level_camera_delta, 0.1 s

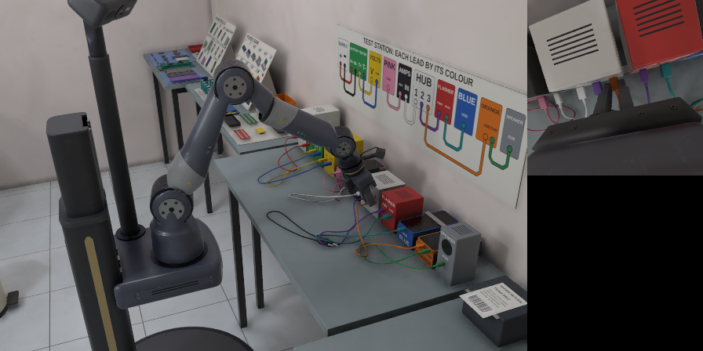R 274 778 1374, 40 90 15, 34 0 -94, 15. Base. Camera 1638, -2 45 89, 100 4 0

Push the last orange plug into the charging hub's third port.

R498500500500500499485 B500500500
